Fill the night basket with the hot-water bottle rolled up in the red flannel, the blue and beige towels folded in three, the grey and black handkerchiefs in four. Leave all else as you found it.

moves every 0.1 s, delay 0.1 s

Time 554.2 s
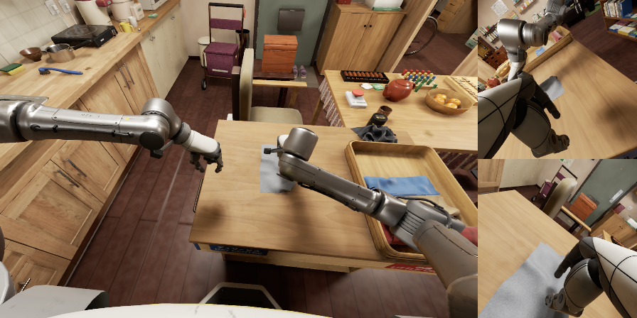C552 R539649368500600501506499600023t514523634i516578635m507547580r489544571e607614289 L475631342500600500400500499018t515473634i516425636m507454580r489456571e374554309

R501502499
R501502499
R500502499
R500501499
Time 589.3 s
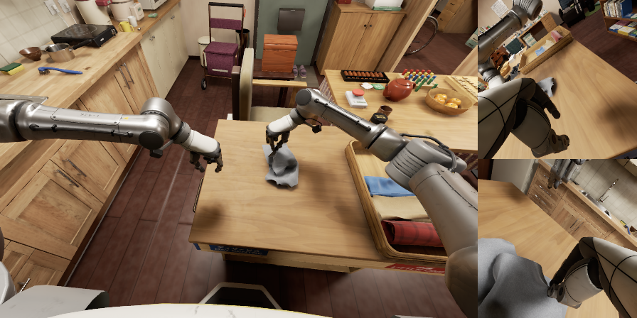C552 R535649384496600499400496492000t517539634i519551634m507548568r488546560e601587312 L475630342500600500400500499018t515473634i516425636m507454580r489456571e374554308

R505489504500501502500t505539481
R507487504500501503500t505540480i507465478
R509484506500502503500t505541480i507465477
R511483507500503504500t505541480
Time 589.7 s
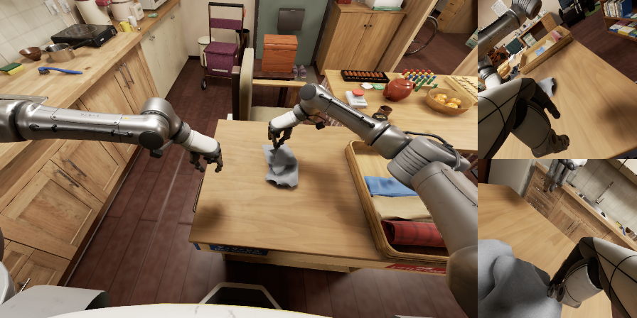C552 R537644386493600499400493493000t517539635i519551634m507548568r488546560e602585313 L475630342500600500400500499018t515473634i516425636m507454580r489456571e374554308

R514483507500503505500t505541480
R517484506500503506500t505541480
R519487506500503507500t505541480
R521491506500503508500t505541480
